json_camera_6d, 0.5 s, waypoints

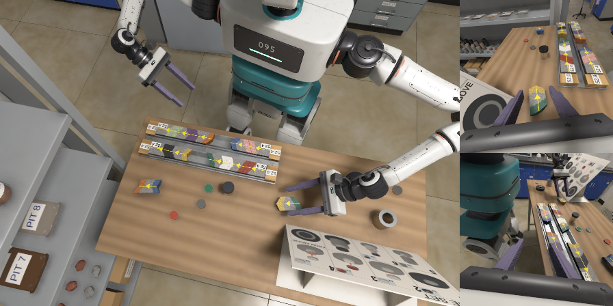R -156 -204 1071, 69 57 44, -46 82 -34, 68. L 199 156 988, -73 27 63, 0 -92 39, 68. Base. Camera 1032, -2 -39 -92
{"right": {"position": [-0.156, -0.204, 1.071], "rotation": [0.556, -0.035, -0.831, -0.459, 0.820, -0.342], "gripper": 0.068}, "left": {"position": [0.199, 0.156, 0.988], "rotation": [-0.683, -0.285, -0.673, -0.003, -0.920, 0.392], "gripper": 0.068}, "base": [0.000, 0.000, 0.000]}

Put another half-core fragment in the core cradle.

{"right": {"position": [-0.156, -0.204, 1.071], "rotation": [0.556, -0.035, -0.831, -0.459, 0.821, -0.341], "gripper": 0.068}, "left": {"position": [0.195, 0.165, 1.011], "rotation": [-0.683, -0.280, -0.675, -0.010, -0.920, 0.393], "gripper": 0.068}, "base": [0.000, 0.000, 0.000]}
